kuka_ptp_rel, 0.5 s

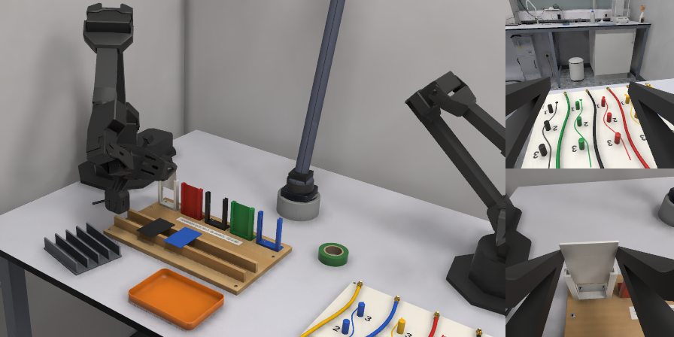R joints 33 14 117 37 103 30, 178 -251 119, -89 11 -45, 12 99 0, 44. L joints -83 -49 169 81 95 54, 264 487 198, 96 -27 -10, -28 -96 -8, 66. Camera 1250 485 720, -82 -40 -42, -46 89 5

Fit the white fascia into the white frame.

R: PTP_REL {A1 -0.31, A2 2.70, A3 1.39, A4 -0.46, A5 -3.49, A6 -3.34}
R: GRIP(39.3)
